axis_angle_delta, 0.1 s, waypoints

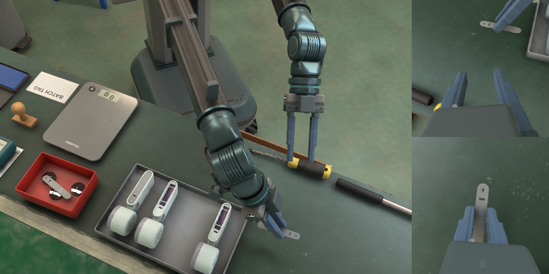R 964 -133 811, 31 39 -87, 78 -63 0, 15. L 844 -32 865, 71 -29 -65, -38 -92 -1, 35. Camera 1214 -408 1644, -52 21 -83, 35 94 2

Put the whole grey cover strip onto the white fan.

right position: -1.5 -2.4 1.3; rotation: 0.18 -0.21 -0.96 20.3; gripper: 0.0
left position: 0.0 0.0 0.1; rotation: 0.41 0.65 -0.64 0.6
